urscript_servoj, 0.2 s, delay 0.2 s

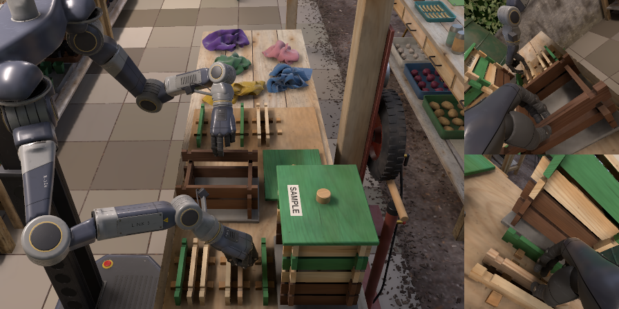R joints 67 58 -99 84 38 -44 32, 553 -307 73, 4 0 -100, 100 2 4, 15, tips 15 32 125, 24 62 125, 7 62 125, -10 40 66, -21 39 60. L joints 16 36 -32 82 58 -95 -62, 480 50 162, 1 -7 -100, -1 100 -7, 8, tips 15 -36 124, 24 -58 125, 6 -58 125, -10 -43 56, -22 -42 51. Torso joints 721. Base. Camera 597 -1029 1025, -5 77 -63, 100 4 -3
servoj([1.1637, 1.0132, -1.7331, 1.4611, 0.6708, -0.7603, 0.5571]) # right
rq_move(215) # right
set_thumb([0.015, 0.032, 0.125]) # right
set_index([0.024, 0.062, 0.125]) # right
set_middle([0.007, 0.062, 0.125]) # right
set_ring([-0.010, 0.040, 0.066]) # right
set_little([-0.021, 0.039, 0.060]) # right
servoj([0.2878, 0.6342, -0.5545, 1.4274, 1.0139, -1.6639, -1.0876]) # left
rq_move(234) # left
set_thumb([0.015, -0.036, 0.124]) # left
set_index([0.024, -0.058, 0.125]) # left
set_middle([0.006, -0.058, 0.125]) # left
set_ring([-0.010, -0.043, 0.056]) # left
set_little([-0.022, -0.042, 0.051]) # left
set_torso([0.721])
set_base([0.000, 0.000, 0.0000])

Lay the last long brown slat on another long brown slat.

servoj([1.1631, 1.0133, -1.7330, 1.4602, 0.6713, -0.7599, 0.5568]) # right
rq_move(216) # right
set_thumb([0.015, 0.031, 0.125]) # right
set_ring([-0.010, 0.040, 0.065]) # right
servoj([0.2974, 0.5975, -0.5566, 1.4052, 1.0032, -1.6244, -1.1408]) # left
rq_move(255) # left
set_thumb([0.016, -0.045, 0.121]) # left
set_index([0.023, -0.053, 0.124]) # left
set_middle([0.006, -0.054, 0.123]) # left
set_little([-0.021, -0.041, 0.051]) # left
set_base([0.000, 0.000, 0.0002])
